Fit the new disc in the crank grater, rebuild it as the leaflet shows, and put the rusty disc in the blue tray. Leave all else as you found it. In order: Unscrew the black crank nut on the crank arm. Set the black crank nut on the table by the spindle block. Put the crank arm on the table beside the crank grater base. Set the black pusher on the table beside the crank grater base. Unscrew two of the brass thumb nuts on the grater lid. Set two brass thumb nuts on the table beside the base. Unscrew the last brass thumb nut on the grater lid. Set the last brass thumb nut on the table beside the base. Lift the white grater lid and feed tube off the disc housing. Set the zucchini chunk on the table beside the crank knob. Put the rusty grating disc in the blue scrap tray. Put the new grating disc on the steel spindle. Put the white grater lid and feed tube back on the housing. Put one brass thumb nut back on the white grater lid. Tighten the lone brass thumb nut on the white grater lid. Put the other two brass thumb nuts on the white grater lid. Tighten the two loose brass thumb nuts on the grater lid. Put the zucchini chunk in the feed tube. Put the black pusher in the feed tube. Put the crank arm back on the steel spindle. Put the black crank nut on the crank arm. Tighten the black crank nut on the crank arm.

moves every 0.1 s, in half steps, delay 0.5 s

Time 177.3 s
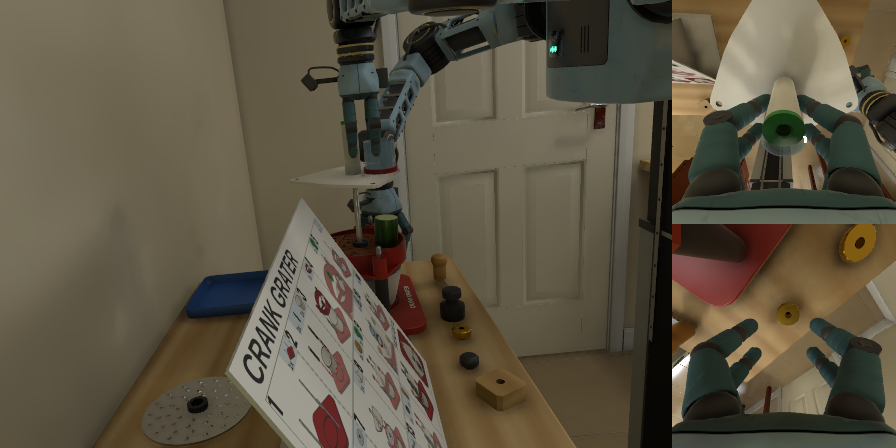C516 R515589515499600500432500573053t518465631i519535631m481535631r481465631e553490566 L506527469500600500499500600019t519518630i519482631m481470631r481529631e531476396

R520400385498550504500 L507474350
R500402382498550504500 L508478350
R478410382496548504500 L509480348
R460422387496546506500 L509482348
R453446402496540504500e446478412 L509484348
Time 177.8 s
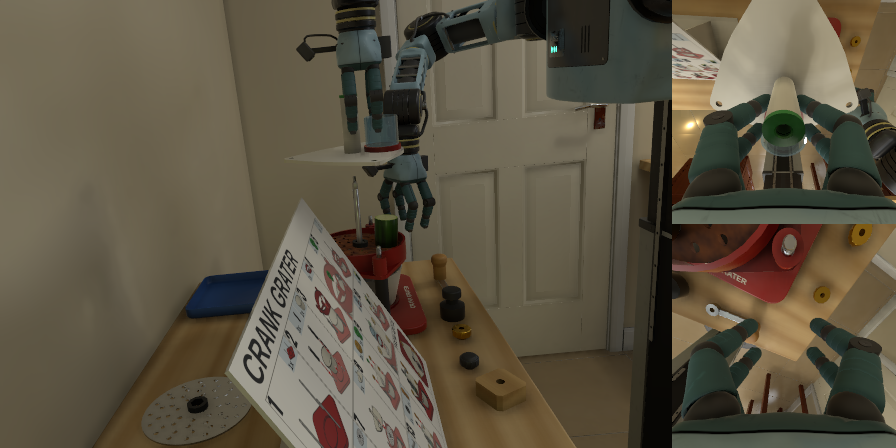C516 R526570497495600500458498591053t518465631i519535631m481535631r481465631e551485564 L506518449499600500499500600019t519518630i519482631m481470631r481529631e534473378

R451470424498532504500e459488427 L508486350t500481492
R465498453498522504500 L510488358
R482518477 L509488372
R494522494 L509490400
L507494428
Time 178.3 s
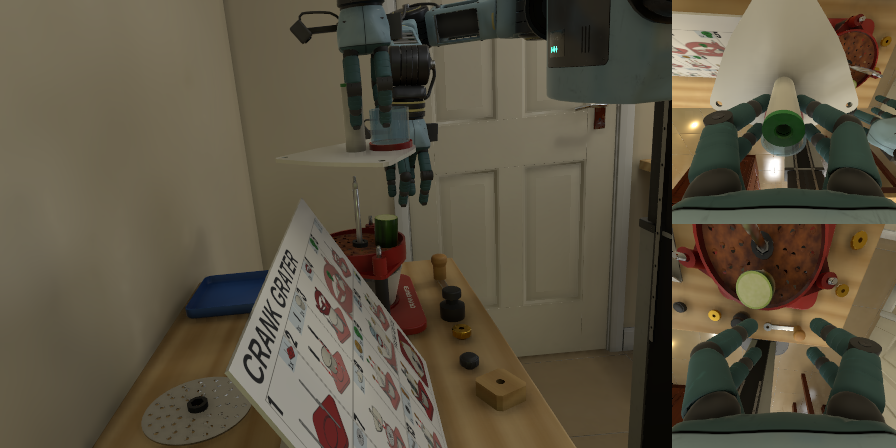C516 R522553475492600500490499599053t518465631i519535631m481535631r481465631e538480549 L507515420499600501499499600019t519518630i519482631m481470631r481529631e545474354

L505496458
hold
hold
hold
L502498502
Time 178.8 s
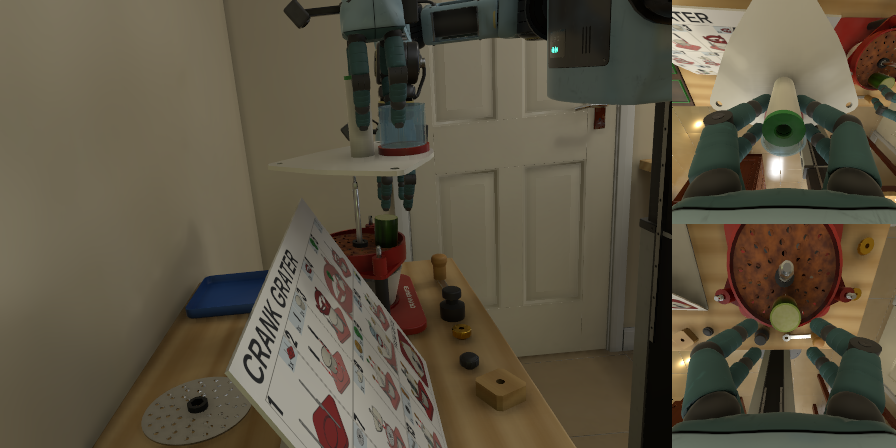C516 R517554469491600500499499600053t518465631i519535631m481535631r481465631e535481542 L508513397500600501499499600019t518518630i519482631m481470631r481529631e557475342

hold
hold
hold
hold
R502500504 L502498504
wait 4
R504514502
R506530502
